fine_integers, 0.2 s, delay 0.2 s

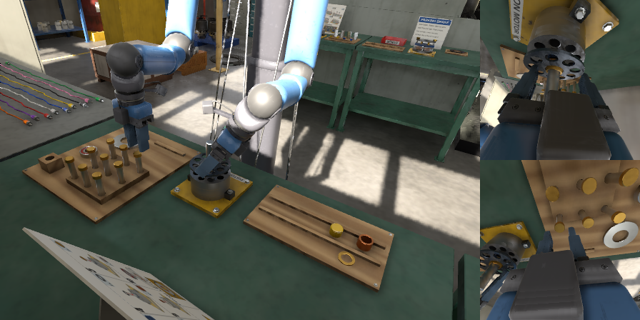R 525 -38 104, 0 0 -100, 0 -100 0, 34. L 470 158 99, 20 -55 -81, 94 35 0, 82. Base. Camera 956 550 516, -71 -43 -55, -55 83 5
52498,-3772,10423,-31393,-64,-8,3368,46980,15791,9906,14786,21307,-4772,8217,0,0,0

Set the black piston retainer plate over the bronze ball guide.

52495,-3779,10422,-31391,-64,-8,3368,47005,15807,9895,14790,21307,-4774,9400,-1,-1,0
